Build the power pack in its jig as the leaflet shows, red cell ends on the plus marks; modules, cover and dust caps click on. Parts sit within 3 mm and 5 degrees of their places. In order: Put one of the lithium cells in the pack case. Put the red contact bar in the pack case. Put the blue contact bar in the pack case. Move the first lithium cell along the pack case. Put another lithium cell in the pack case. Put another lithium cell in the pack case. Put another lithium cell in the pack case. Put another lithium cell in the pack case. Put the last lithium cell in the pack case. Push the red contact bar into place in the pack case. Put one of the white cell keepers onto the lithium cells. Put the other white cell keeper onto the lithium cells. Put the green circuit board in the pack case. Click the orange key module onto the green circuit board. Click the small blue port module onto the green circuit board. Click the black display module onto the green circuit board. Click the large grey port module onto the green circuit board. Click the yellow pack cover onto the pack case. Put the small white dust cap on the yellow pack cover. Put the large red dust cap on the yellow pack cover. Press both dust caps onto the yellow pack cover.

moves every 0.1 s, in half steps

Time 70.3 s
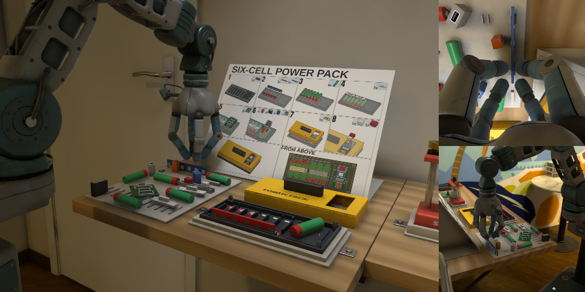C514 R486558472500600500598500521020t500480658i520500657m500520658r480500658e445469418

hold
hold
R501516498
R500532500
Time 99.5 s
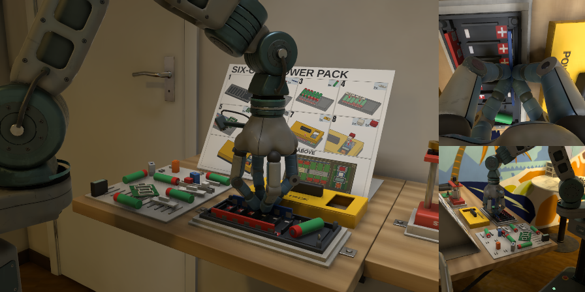C514 R521564412501600500598499518008t500486655i513500655m500514655r488500655e460465391

Rt500504498i491501495m500490495r510501494
Rt500501499i497500498m500497498r504500498
Rt500499500i501500500m500501500r499500500
Rt500497500i503500500m500503500r497500500
Rt500497500m500503500
Ri502500500
hold
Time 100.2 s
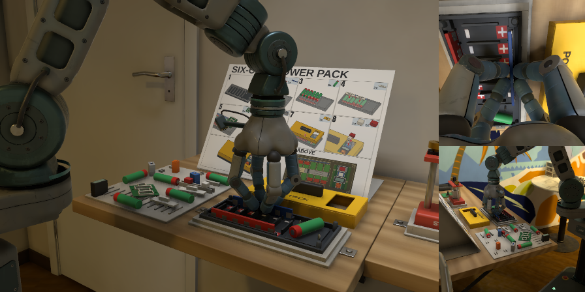C514 R521564412501600500598499518015t500482655i516500655m500517655r484500655e460465391

Ri501500500
hold
hold
Rt500498500i502500500m500502500r498500500
hold
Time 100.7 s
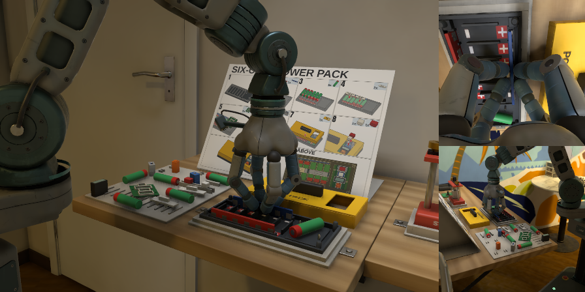C514 R521564412501600500598499518018t500481655i517500655m500518655r484500655e460465391

Rr498500500
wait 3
Rt500496501i505500501m500505501r494500501
Rt500495502i506500502m500506502r493500502
Rt500495501i507500502m500507502
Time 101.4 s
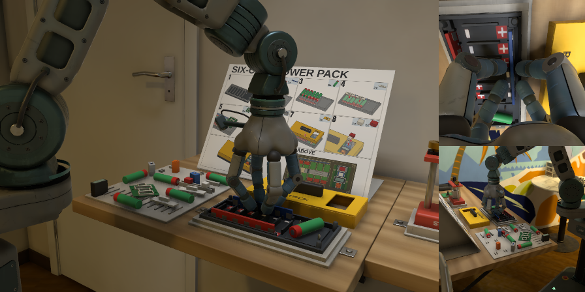C514 R521564412501600500598499518027t500476657i521500656m500523656r479500656e460465391

Rt500497501i507500502m500506502r494500502
Ri506500502m500506502r493500502
Ri506500502m500505502r493500502
Ri501500501r493500502
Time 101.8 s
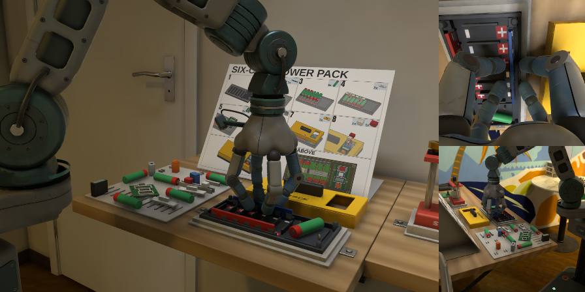C514 R521564412501600500598499518035t500474657i528500658m500529658r476500656e460465391

Ri499500500m500499500r493500502
Rm500497500
R497492503r493500503
R489474509i499500500
R469462526500498500500t500496500i503500500m500503500r495500501
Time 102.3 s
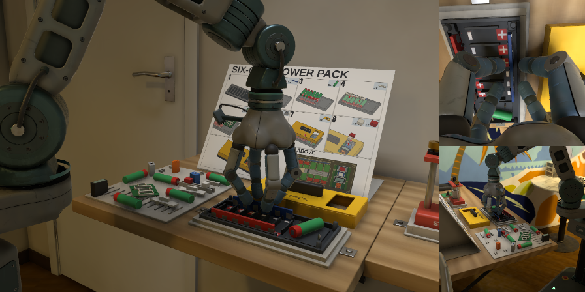C514 R520562412501600500598499518033t500474657i527500658m500526658r470500659e459464391

R444464548r499500499
R423478567500498500500r501500499
R410490575499498502500r502500499
R407496578499498502500
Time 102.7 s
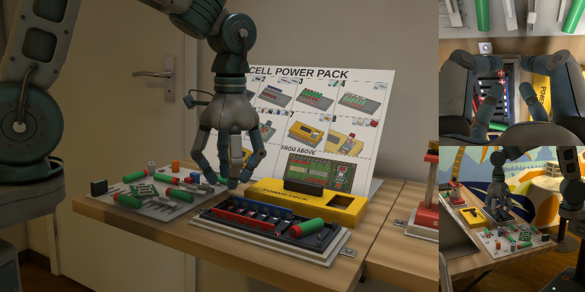C514 R503556427501600500598499519040t500470658i530500658m500529658r470500658e446461395

R407500578
R407500578502496501500e452494519
R408500577e457496518
R416502569499498502500
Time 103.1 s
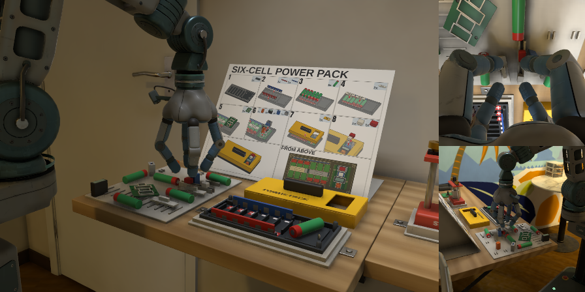C514 R483556443501600500598499521040t500470658i530500658m500529658r470500658e435460399

R427504561499498502500
R443506550
R458510535
R472510523
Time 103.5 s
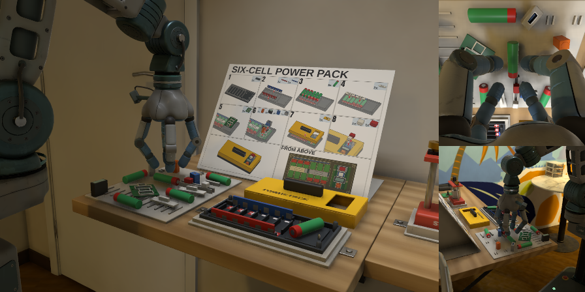C514 R472558453500600500598500522040t500470658i530500658m500529658r470500658e430460404

hold
hold
hold
hold
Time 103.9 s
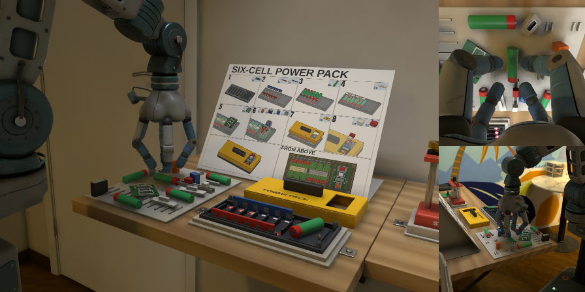C514 R471558453500600500598500522040t500470658i530500658m500529658r470500658e429460405

R500518500
R499536502
R501540502
R502532501
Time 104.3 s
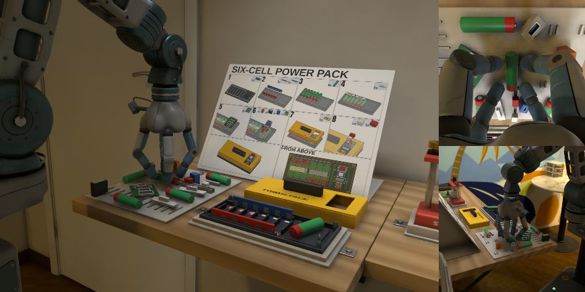C514 R471565454500600500598500522040t500470658i530500658m500529658r470500658e431461407

R501518498
hold
hold
Rt500505500i494500500m500494500r506500500
hold
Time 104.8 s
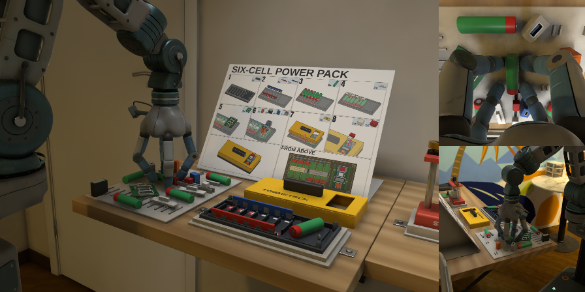C514 R471567454500600500598500522038t500471658i529500658m500528658r471500658e432461408

Rt500505500i494500500m500493500r506500500
Rt500505500i494500500m500493500r506500500
Rt500501500i499500499m500497499r502500499
Rt500506497i489500495m500488494r511500495
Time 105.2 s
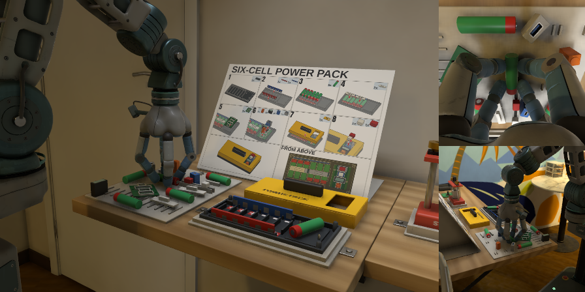C514 R471566454500600500598500522028t500476658i524500658m500523659r476500659e432461408

Rt500513493i479500489m500479488r521500489
Rt500517491i474500485m500473484r527500484
Ri476500486r526500485
hold
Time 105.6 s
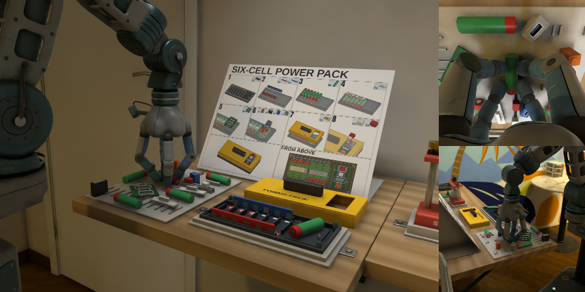C514 R471566454500600500598500522023t500479656i521500656m500521657r478500657e432461408

Ri477500487
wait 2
R504480495500494500500
R510460486500484500500
R528454464500462500500
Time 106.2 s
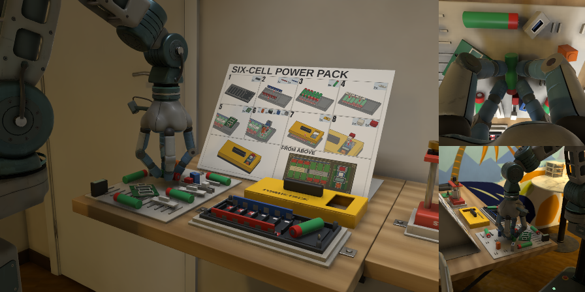C514 R472564453500600500597500525023t500479656i520500656m500521657r478500657e431460405

R545462442500438500500
R558478426500420500500
R564492419498414499500i488500493m500485491r514500492
R565500417498410501500r513500493
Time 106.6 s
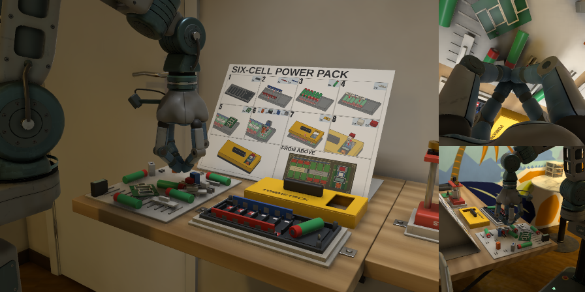C514 R483557438501600500569499572003t500488651i509500650m500510652r490500651e435459395

R564500419498410501500t500493506i508500507m500506505r493500506
R562500421500414500500m500505505
R556502425500418500500t500496504i505500505m500503504r496500504
R549506433500428500500t500502501i500500502m500499502r500500502
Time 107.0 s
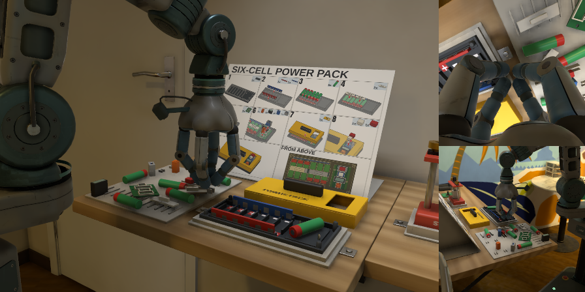C514 R497557421500600500513500599014t500482657i515500657m500515657r485500656e443459386

R534506458500454500500t500504501i497500501m500497501r503500501
R513502483499482498500t500504500i496500500m500495500r504500500
R501500498499496498500t500505500i495500500m500495500r504500500
Rt500505500i495500500m500494500r505500500
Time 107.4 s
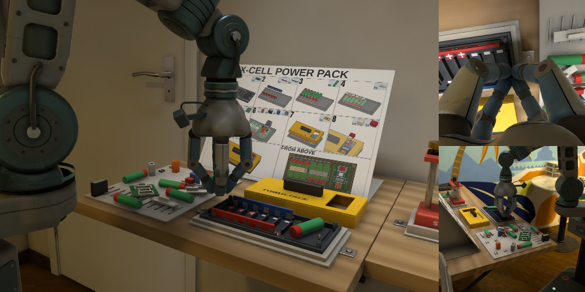C514 R501558416500600500492500600007t500486658i512500658m500512658r488500657e446459383

Rt500505500i495500500m500494499r505500500
R502498499t500506499i494500499r506500499
R516490490500502500500t500506497i492500496m500491495r507500496
R534482477500506500500i492500496r508500496
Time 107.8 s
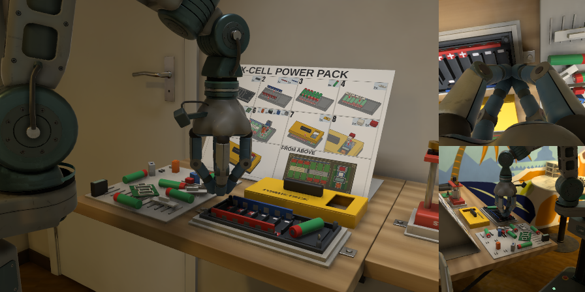C514 R501558415500600500492500600003t500489659i511500659m500511659r489500659e446459383

R560482460500512500500t500501498i497500497m500496497r502500497
R581488445500518500500t500491499i508500499m500508499r492500499
R597496435500520500500t500484499i516500499m500516499r484500499
R601500435500520500500t500485500i515500499m500516499r485500500
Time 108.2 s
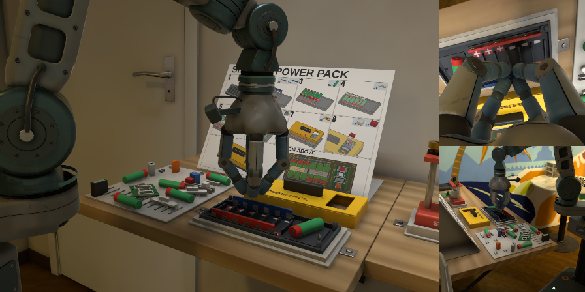C514 R515555406500600500502500600011t500484657i514500658m500514658r485500657e456461380

R591504440500518500500
R578508449501514498500t500497500i505500500
R558514461501512498500
R539518474501508498500
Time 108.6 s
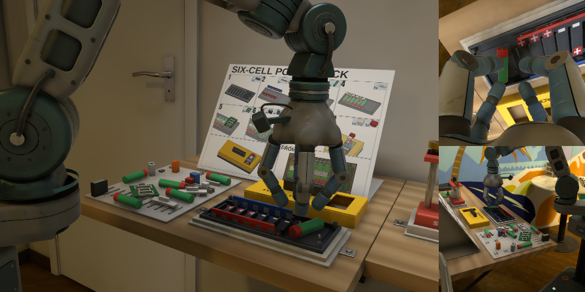C514 R534556394500600500514500599037t500472658i527500657m500528657r473500658e470465377

R521514487501504498500
hold
R500500500
hold
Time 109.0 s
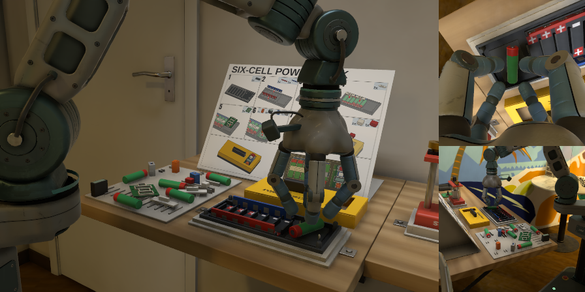C514 R538558392500600500517500599037t500472657i528500658m500528657r472500658e472466376

hold
R499514502
R499530502500502500500
R500534500
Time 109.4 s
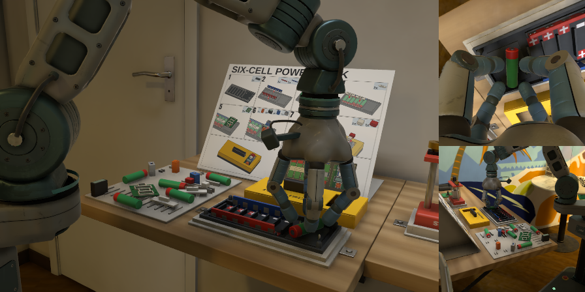C514 R538561392500600500517500599037t500472657i528500658m500528657r472500658e473467377

R498528499
R498516499
hold
hold
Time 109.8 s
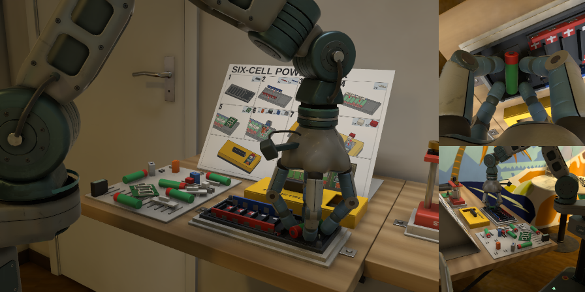C514 R537565392500600500517500598037t500472657i528500657m500528657r473500658e474468377

Rt500505500i495500500m500495500r505500500
hold
Rt500505500i495500500m500495500r505500500
Rt500501500i499500500m500499500r501500500
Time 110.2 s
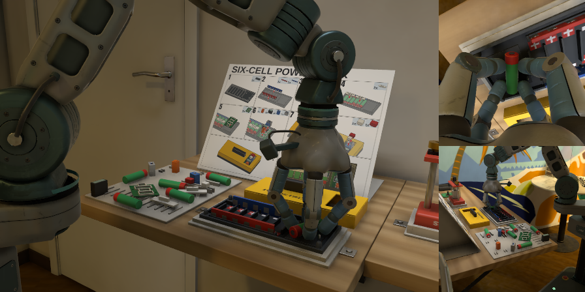C514 R537565392500600500517500598029t500476658i524500658m500525658r476500658e474468377

Rt500504498i494500497m500494497r506500497
Rt500507497i488500495m500489495r512500495
Rt500509495i485500493m500486493r514500493
Rt500508496m500487494
Ri487500494m500488495
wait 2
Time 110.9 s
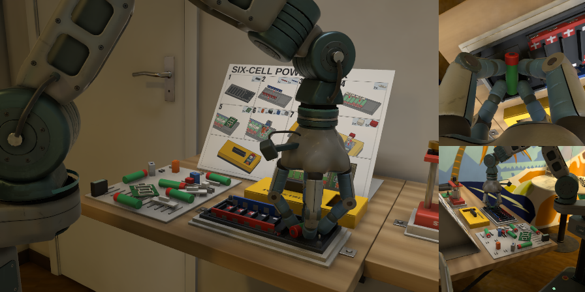C514 R537565392500600500517500598026t500478656i523500657m500523657r478500657e474468377

R497482503500510500500
R492468506500522500500
R482470511500540500500
R474482515500560500500
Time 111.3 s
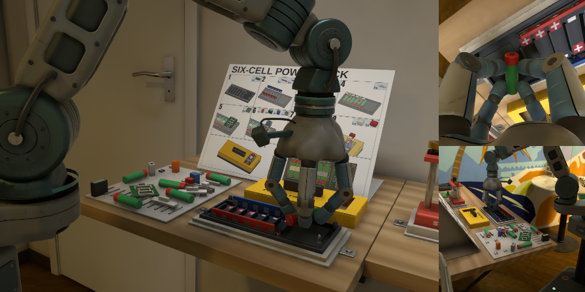C514 R536560393501600501533499594026t500478656i523500657m500523657r478500657e471466378

R467494519500574500500
R464498521500580500500
R464498521499584502500
R463500520499584502500
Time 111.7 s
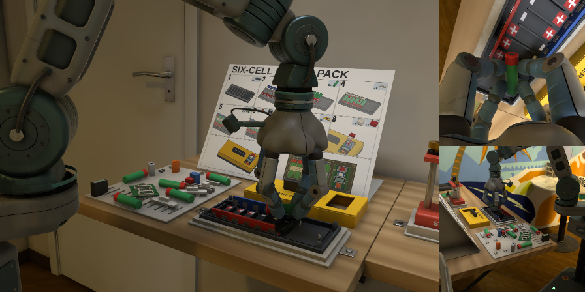C514 R529560397501600500574499567026t500478656i523500657m500523657r478500657e464464382

R463500520500584500500
R463500520500584500500
R464498521499584502500
R464500521499584502500
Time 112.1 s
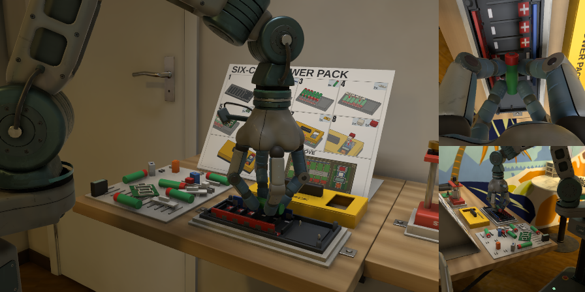C514 R521560401501600500599499511026t500478656i523500657m500523657r478500657e458462386

R464500521500584500500
R462500522500584500500
R464498522500584500500
R464498521500584500500
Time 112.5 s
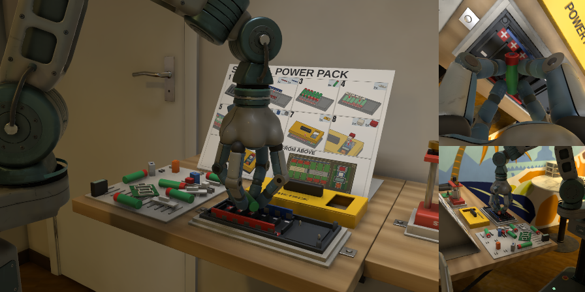C514 R513560406500600500583500445026t500478656i523500657m500523657r478500657e451461389

R465500519500580500500
R468500517500574500500
R472502517500564500500
R477504514500554500500
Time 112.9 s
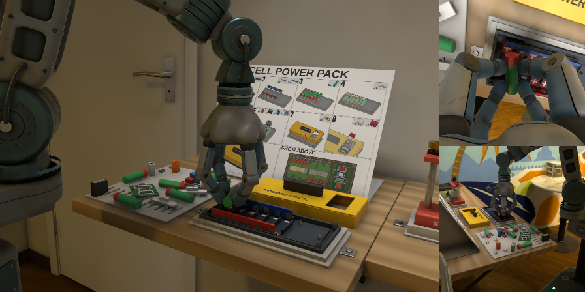C514 R506560410500600500543500410026t500478656i523500657m500523657r478500657e445461392

R484508510500538500500
R489512507500526500500
R495510503
R498504501500504500500
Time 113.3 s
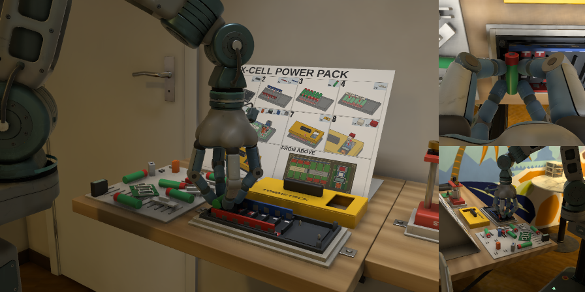C514 R503562411500600500523500403026t500478656i523500657m500523657r478500657e443461394

hold
hold
R500510500
R500520500t500505498i490500495m501491496r509500496
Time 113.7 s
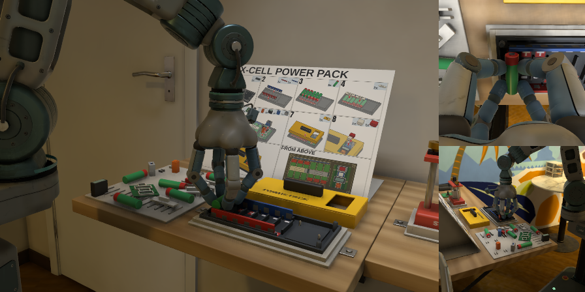C514 R503562411500600500522500402026t500478656i523500657m500523657r478500657e444461394

R500516500499502502500t500502500i496500499m500497499r503500499
Rt500499500i502500500m500501500r499500500
Rt500497500i504500500m500503500r497500500
hold
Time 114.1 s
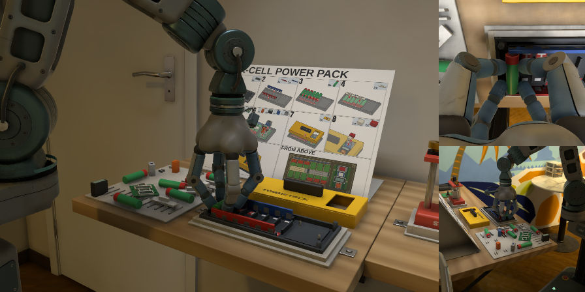C514 R503564411500600500521500402029t500477656i525500657m500525657r477500656e445461394

Ri501500500
R500502500t500497501
R500498500r497500501
R502496499t500496501r497500501
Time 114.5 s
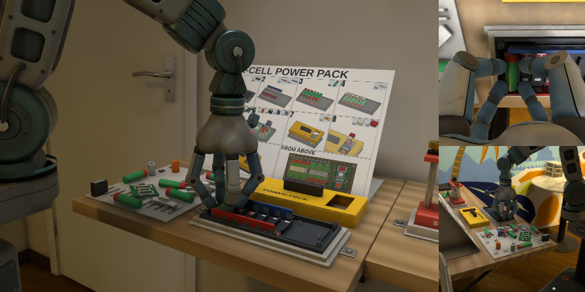C514 R503564411499600500521500402032t500475656i527500657m500526657r476500656e445461394

R502496499t500498501
Ri501500500r498500500
Rm500501500
Rt500499500r498500500
R498496501
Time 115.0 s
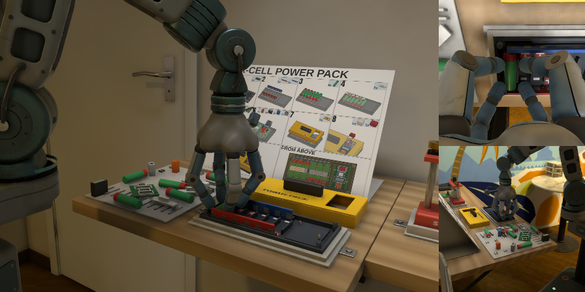C514 R504564411499600499521500402034t500473657i527500657m500527657r473500657e445461394

R491480510
R477466520t500498500i503500500m500503500r498500500
R454466542
R431474563
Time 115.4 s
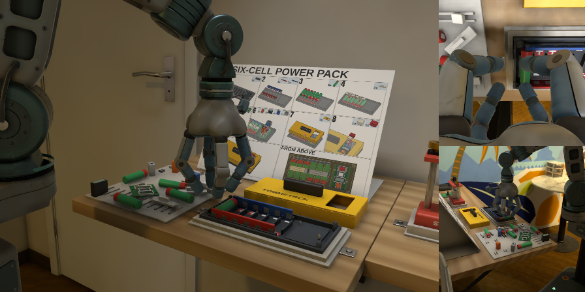C514 R497557418500600500521500402039t500471657i530500657m500529657r471500657e438460395

R414486578
R408496583
R407500585
R407500585
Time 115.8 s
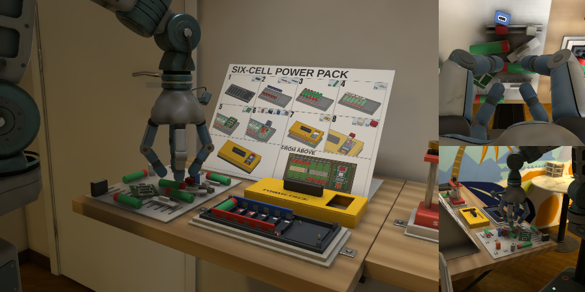C514 R477556435500600499521499402040t500471657i530500657m500530657r471500657e425459399

R410500583
R413500580
R422502572502500501500
R431504561
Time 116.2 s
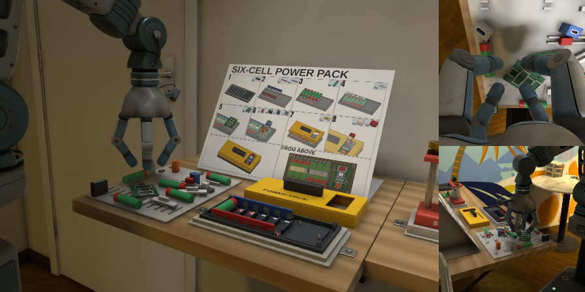C514 R459557451500600500521500402040t500471657i530500657m500530657r470500657e417459404

R448508547
R465512533
R482508518
hold
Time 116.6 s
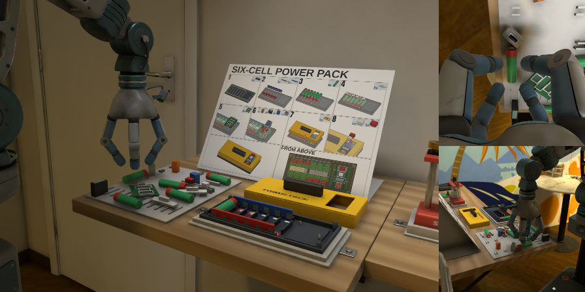C514 R453558457500600500521500402040t500471657i530500657m500530657r470500657e414459407

R500500500
hold
R500504500
R501520498500498500500
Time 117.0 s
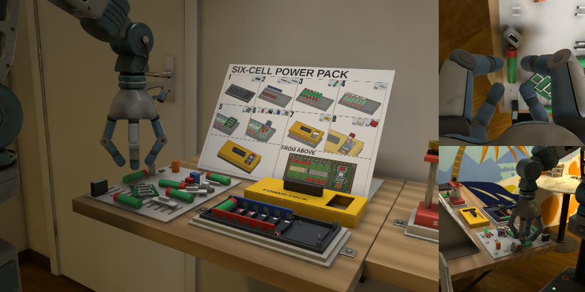C514 R453559457500600500521500402040t500471657i530500657m500530657r470500657e414459407

R501538498
R500542500500498500500
R500532500
R500518500
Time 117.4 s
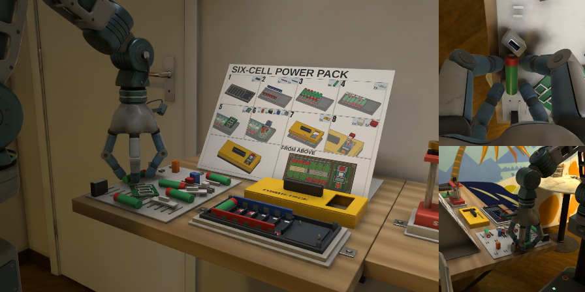C514 R453566457499600500523500403040t500471657i530500657m500530657r470500657e417461410

hold
hold
Rt500504501i496500501m500496501r503500501
hold
Rt500505500i495500500m500496500r504500500
